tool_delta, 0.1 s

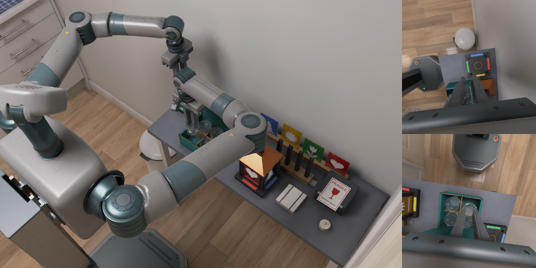R -129 1262 954, 0 100 0, -77 0 64, 22. L -168 1175 1124, 0 100 0, 65 0 76, 24. Base. Camera 1405, -6 81 58, 100 7 0

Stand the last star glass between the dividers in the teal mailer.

R500499504500500500504 L500500500500500500500 B500500500
